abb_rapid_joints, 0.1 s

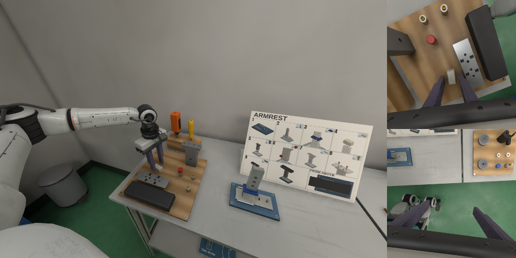R joints -8 115 31 111 -58 100 -148, 344 -375 271, 0 0 -100, 0 -100 0, 128. L joints 99 71 -107 101 -89 81 -65, 435 403 37, 0 0 -100, -100 7 0, 40. Torso joints 317. Base. Head 30 32. Camera 148 44 498, 74 42 -53, 49 -87 0
T_ROB_R: MoveAbsJ [-7.7,115.3,30.6,111.0,-58.4,99.6,-147.6], vmax, fine, tool0;
T_ROB_R: g_MoveTo 128.0;
T_ROB_L: MoveAbsJ [98.6,71.4,-107.0,100.8,-88.9,80.9,-65.2], vmax, fine, tool0;
T_ROB_L: g_MoveTo 39.7;
Set_torso [316.6];
Set_base [0.0,0.0,0.0];
Set_head [29.6,31.9];

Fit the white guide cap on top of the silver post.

T_ROB_R: MoveAbsJ [-7.6,115.2,30.6,111.0,-58.4,99.7,-147.6], vmax, fine, tool0;
T_ROB_L: MoveAbsJ [96.2,71.1,-107.6,100.4,-90.1,78.1,-64.9], vmax, fine, tool0;
Set_head [29.4,32.0];
